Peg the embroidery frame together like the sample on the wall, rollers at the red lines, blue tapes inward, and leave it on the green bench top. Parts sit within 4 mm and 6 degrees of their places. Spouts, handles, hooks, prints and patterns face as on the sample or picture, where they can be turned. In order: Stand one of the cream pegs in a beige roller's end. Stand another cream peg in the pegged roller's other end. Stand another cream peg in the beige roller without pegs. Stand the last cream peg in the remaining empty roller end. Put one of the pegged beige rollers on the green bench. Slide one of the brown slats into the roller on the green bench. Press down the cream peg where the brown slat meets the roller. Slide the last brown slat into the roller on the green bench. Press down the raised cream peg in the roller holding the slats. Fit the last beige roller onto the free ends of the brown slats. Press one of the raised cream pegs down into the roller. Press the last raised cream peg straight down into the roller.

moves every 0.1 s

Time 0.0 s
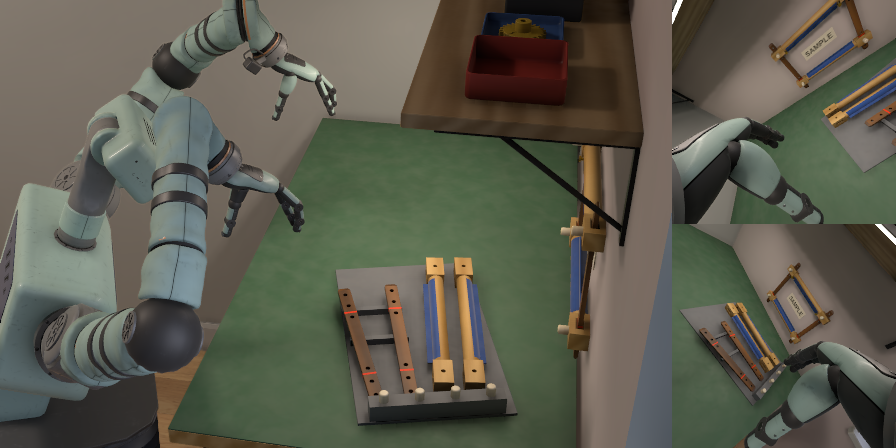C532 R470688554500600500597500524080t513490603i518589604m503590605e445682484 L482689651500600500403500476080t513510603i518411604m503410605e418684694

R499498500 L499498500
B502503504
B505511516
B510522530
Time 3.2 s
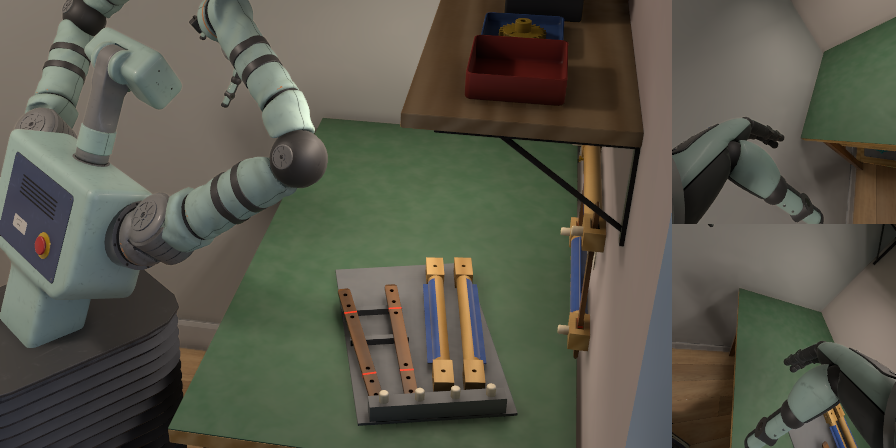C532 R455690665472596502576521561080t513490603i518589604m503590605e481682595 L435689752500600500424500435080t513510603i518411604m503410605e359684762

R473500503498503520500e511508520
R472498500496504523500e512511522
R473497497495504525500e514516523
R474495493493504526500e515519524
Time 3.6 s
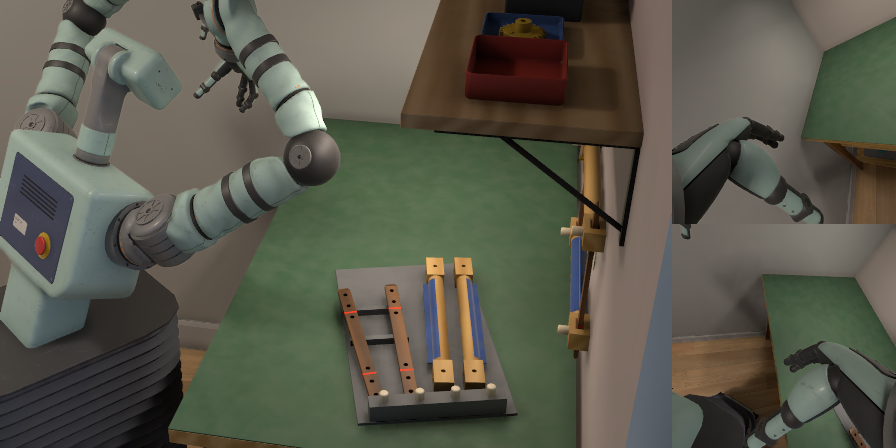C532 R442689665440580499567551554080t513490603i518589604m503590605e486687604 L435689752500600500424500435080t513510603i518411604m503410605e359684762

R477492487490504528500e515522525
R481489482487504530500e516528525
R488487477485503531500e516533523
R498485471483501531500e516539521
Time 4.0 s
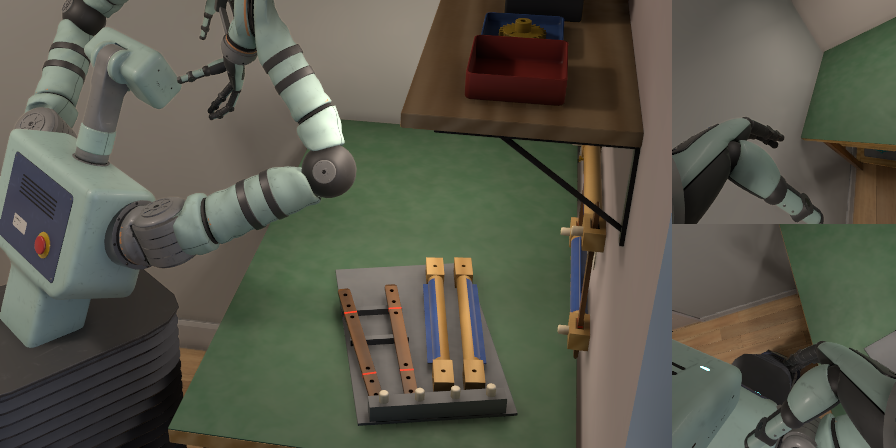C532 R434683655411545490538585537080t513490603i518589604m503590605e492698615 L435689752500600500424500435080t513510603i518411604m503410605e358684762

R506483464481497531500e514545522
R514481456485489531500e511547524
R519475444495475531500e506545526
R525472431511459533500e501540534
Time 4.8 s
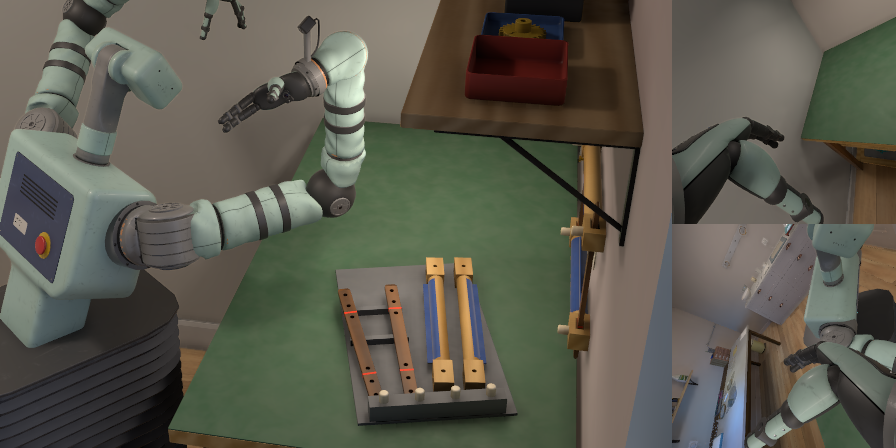C532 R466665597473501404415546525080t513490603i518589604m503590605e492725643 L435689752500600500424500435080t513510603i518411604m503410605e358684762

R564510429528447539500e479497541
R551517429517458527500e482491530
R529521427507471513500e488487517
R509525426499482501500e494486507
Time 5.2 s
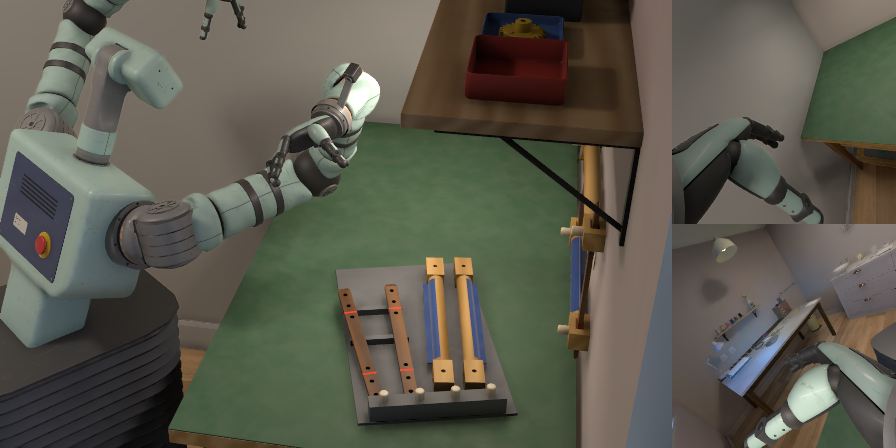C532 R488674565522521405403513480080t513490603i518589604m503590605e485721655 L435689752500600500424500435080t513510603i518411604m503410605e358684762

R495530428495490493500e497485501
R487536434493494489500e499484497
R483540443492495486500e499484496
R480542454491495485500e499485496
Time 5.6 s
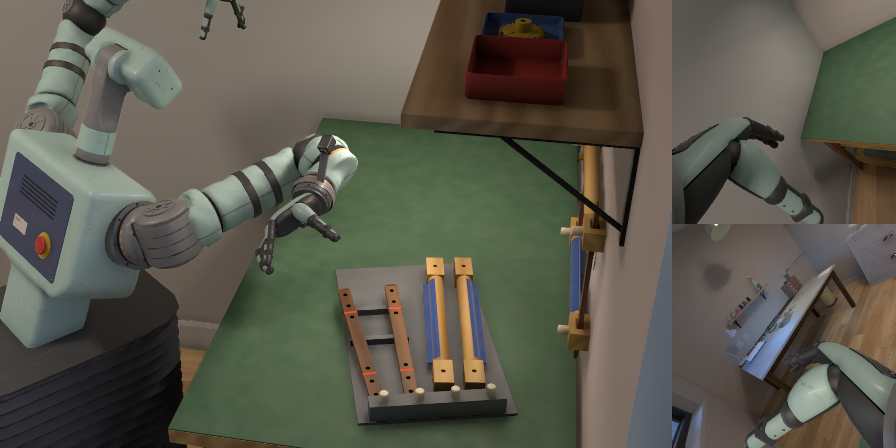C532 R484691538534505406409527469080t513490603i518589604m503590605e485713653 L435689752500600500424500435080t513510603i518411604m503410605e358684762

R479540465489496486500e499486495
R481532475487496488500e500489494
R487518482484494493500e502493493
R497502488482490499500e504499492
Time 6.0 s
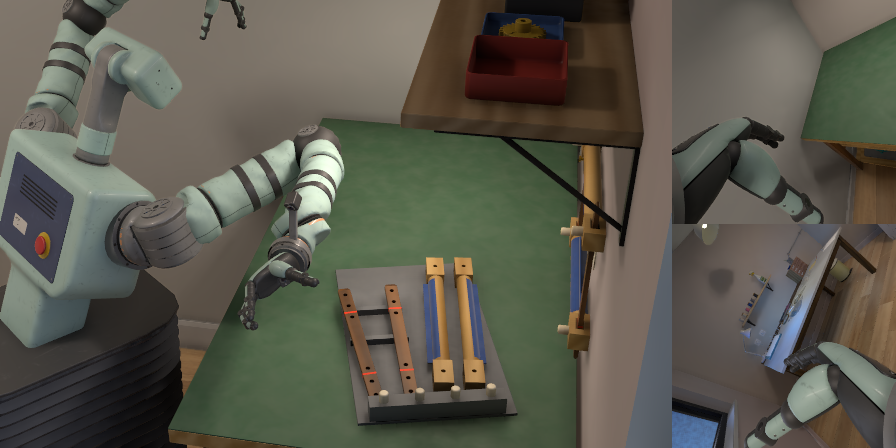C532 R479702528541480411416530454080t513490603i518589604m503590605e486707649 L435689752500600500424500435080t513510603i518411604m503410605e358684762

R514488492481484506500e507508491
R532477495479479513500e510514490
R550476499482473519500e510516487
R560482503486469524500e511519486
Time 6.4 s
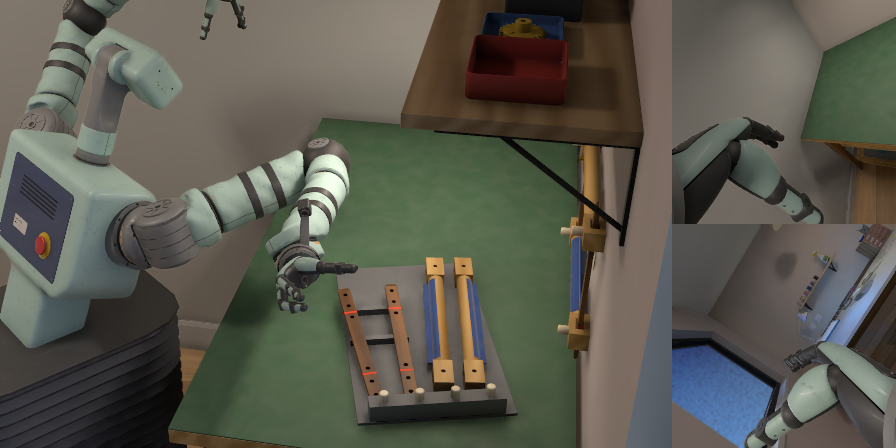C532 R493694527569469434431501427080t513490603i518589604m503590605e490711644 L435689752500600500424500435080t513510603i518411604m503410605e359684762

R563493507492469529500e511522484
R559507510498471533500e510522484
R551520511502474535500e509520483
R539529511505479538500e507518483
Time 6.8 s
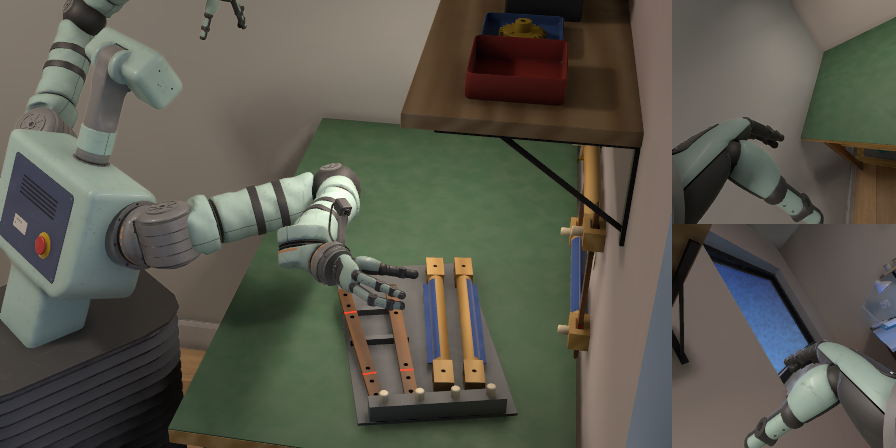C532 R523701534596514477481474405080t513490603i518589604m503590605e494719635 L435689752500600500424500435080t513510603i518411604m503410605e358684762

R526534510506483539500e506516484
R515535510505486540500e505514485
R505533509502489540500e504513486
R497529508500490539500e503511487
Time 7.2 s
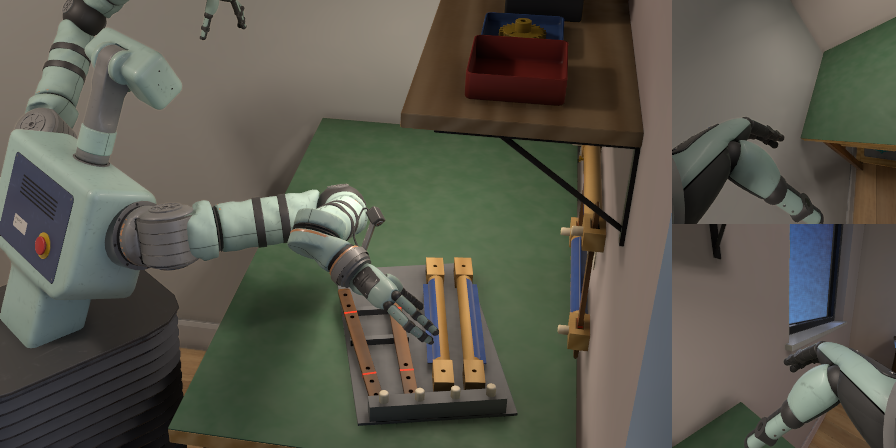C532 R528719539573568495515478404080t513490603i518589604m503590605e497725628 L435689752500600500424500435080t513510603i518411604m503410605e358684762

R492524507500490538500e503511487
R488519506499491535500e502509489
R485514505498492532500e501507491
R484509505499493528500e501506492
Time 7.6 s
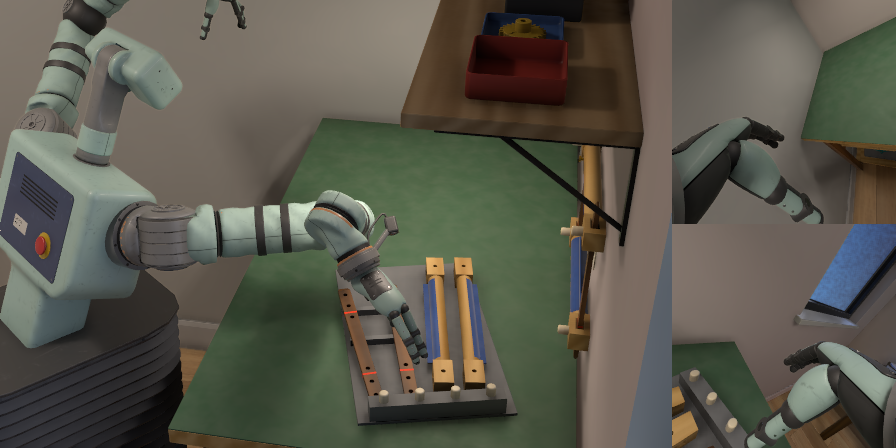C532 R521729541529596500536489408080t513490603i518589604m503590605e498729622 L435689752500600500424500435080t513510603i518411604m503410605e358684762

R485506504499494523500e501506494
R487503503499495519500e500505495
R489501502500496515500
R492500501500497510500
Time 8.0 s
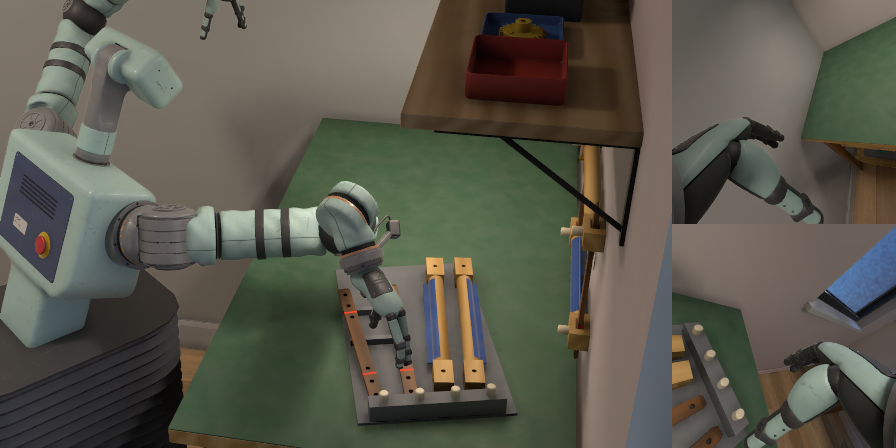C532 R516731543502600500544499410080t513490603i518589604m503590605e498730619 L435689752500600500424500435080t513510603i518411604m503410605e358684762

R495499501
R498498501500500501500
hold
hold
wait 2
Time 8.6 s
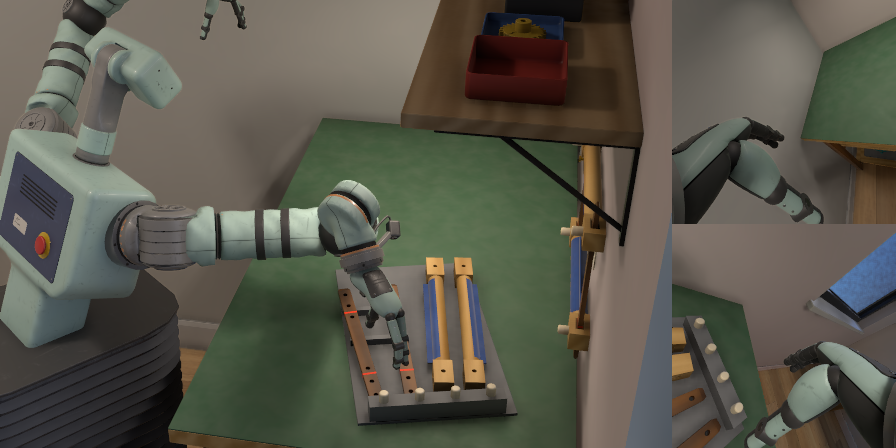C532 R515731543500600500545500411080t513490603i518589604m503590605e498731619 L435689752500600500424500435080t513510603i518411604m503410605e358684762

hold
R498497500
hold
R498497500
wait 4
Ri501500500m501500500
Ri502500500
Rm502500500
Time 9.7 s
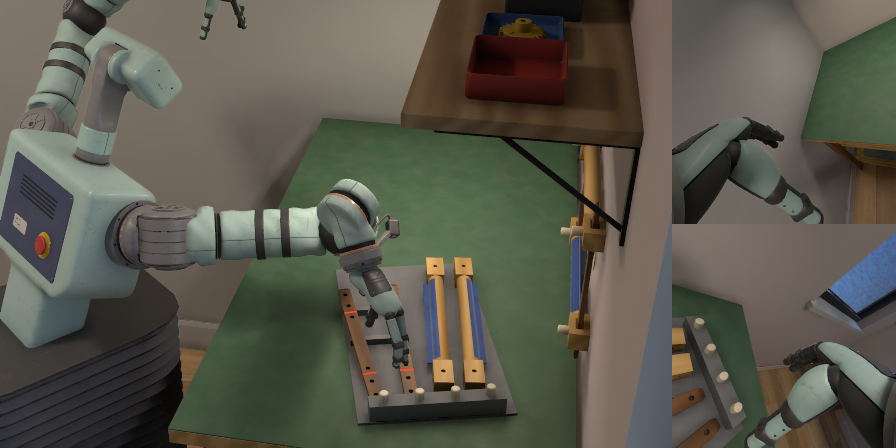C532 R515731543500600500545500411080t513490603i519589604m504590605e498730619 L435689752500600500424500435080t513510603i518411604m503410605e358684762

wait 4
Lt501500500
Lt517490502i501494498m500497500
Lt542465496i502486493m500488497
Lt550440481i504474483m500476492
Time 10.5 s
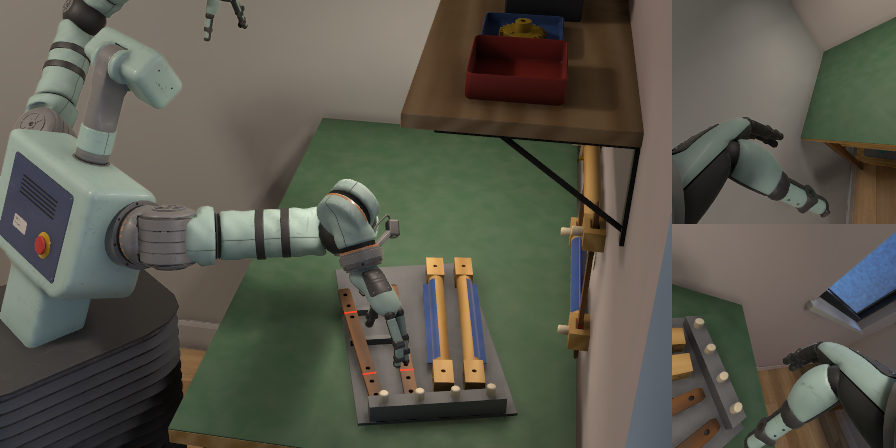C532 R515731543500600500545500411080t513490603i520589604m506590605e498730619 L435689752500600500424500435080t530501605i519407602m503407605e358684762

Lt530424465i504475481m500468484
Lt497431462
Li501492492m500485489
Lt484481489i500497496m500493494
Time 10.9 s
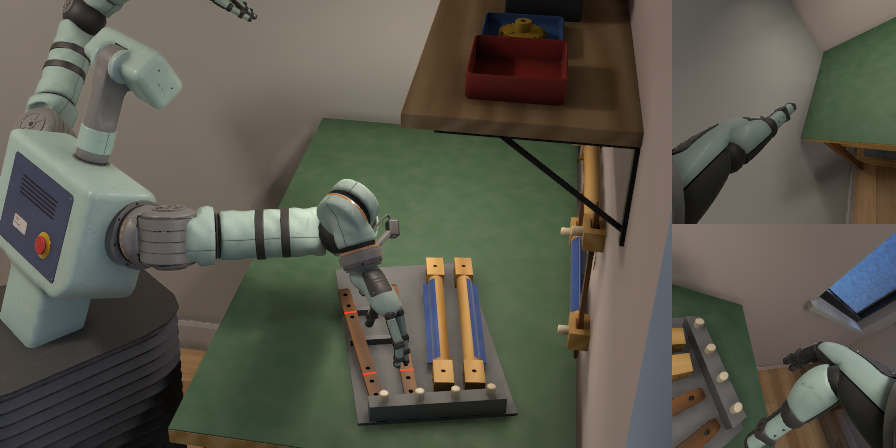C532 R515731543500600500545500411080t513490603i520589604m506590605e498730619 L435689752500600500424500434028t557421567i522384587m503375590e358684762

Lt493497500i497508507m500505504
Lt495511508i492533519m499541518
Lt490524510i492559519m500578504
Lt480534506i496560511m502580471
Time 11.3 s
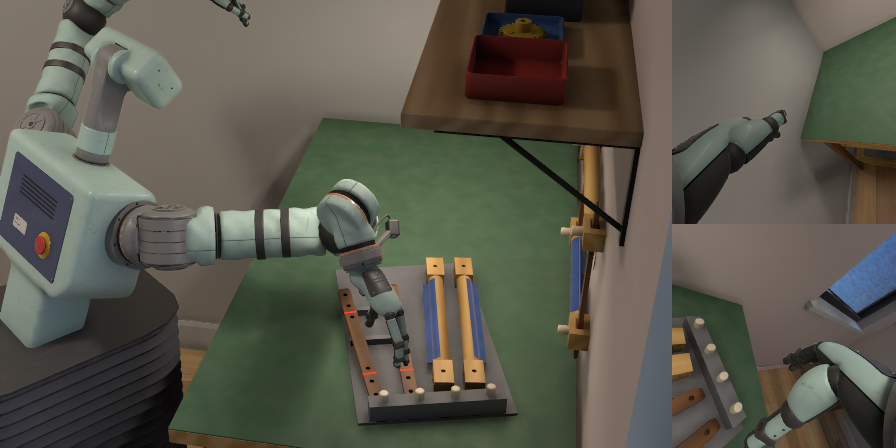C532 R515731543500600500545500411080t513490603i520589604m506590605e498730619 L435689752500600500424500435000t545425572i515415605m502413605e358684762

Lt473537496i500543500m503551461
Lt479528494i501520497
Lt488516495i500504499
Lt494506499i500503499m500501495
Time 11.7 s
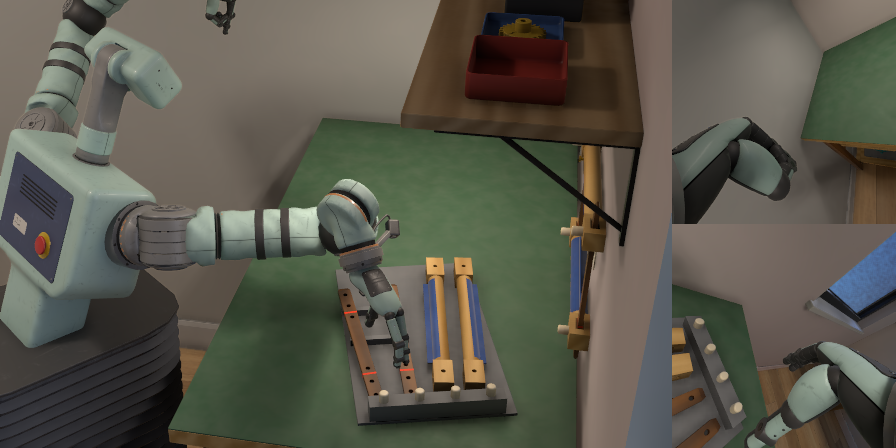C532 R515731543500600500545500411080t513490603i520589604m506590605e498730619 L435689752500600500424500435000t521461569i514456606m505463567e358684762

Lt498501499m500500496
R499499500 L498499500t499501499
L499500500t499501499
Re497501503 Le500498501
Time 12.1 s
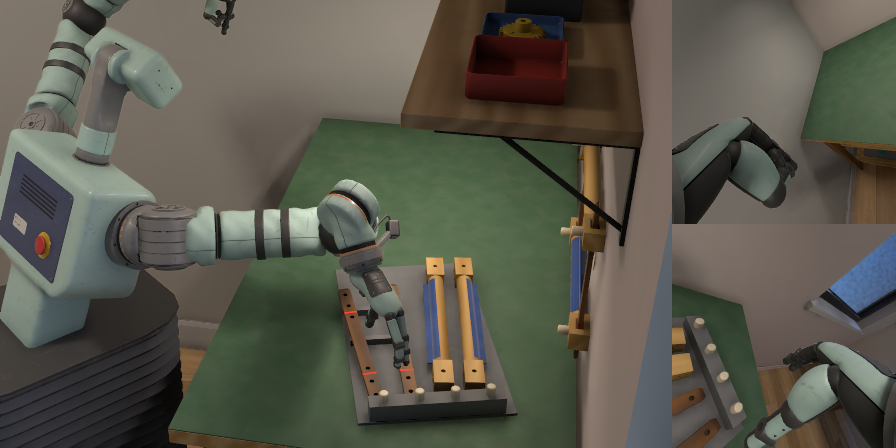C532 R515731543500600500545500411080t513490603i520589604m506590605e498730619 L435690752500600500424500434000t519463568i514460604m505463563e358684762

Re495499504 Le498495501
Re494499505 Le498495502
R498500500e493500505 Le498495502
Re492498506 L499501501e497493502
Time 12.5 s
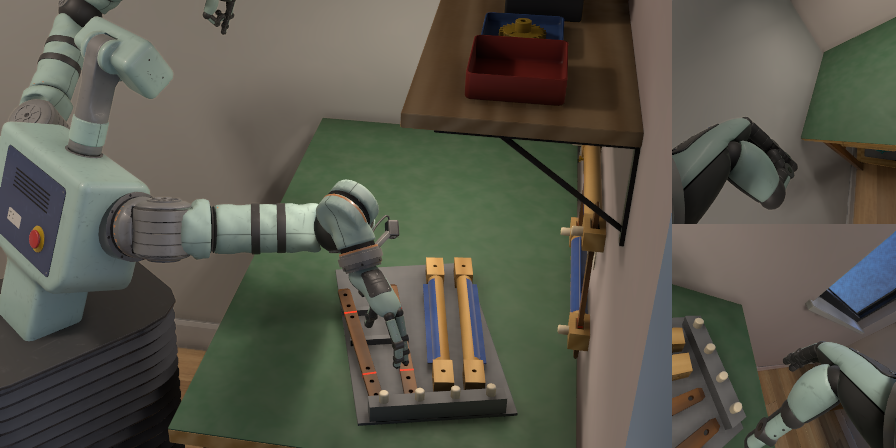C532 R515731543500600500545500411080t513490603i520589604m506590605e496729620 L435689752500600500424500435000t518463568i515461604m505463563e356681762

Re491497505 Le496492501
Re490497505 Le496491501
Re488496505 Le496490501
Re487495505 Le496489500
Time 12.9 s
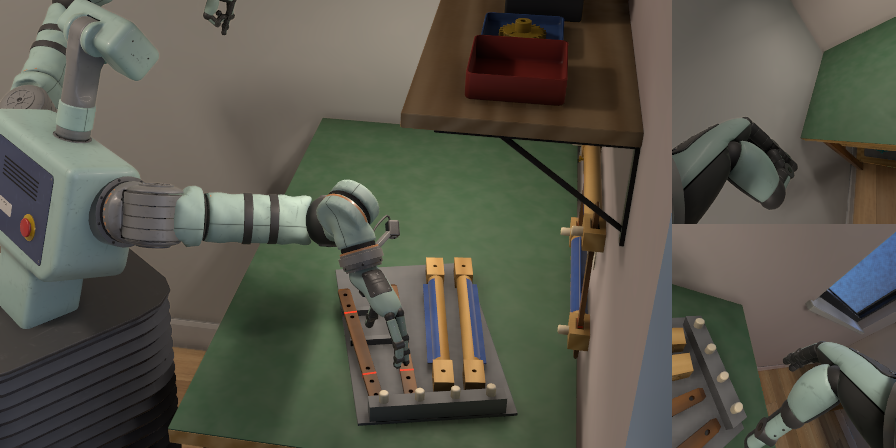C532 R515731543500600500545500411080t513490603i520589604m506590605e491726621 L435690752500600500424500434000t518463568i515461604m505463563e353676762

Re487494505 Le496489500
Re487494504 Le496490500
Re486494504 Le497490499
Re486493503 Le497489499
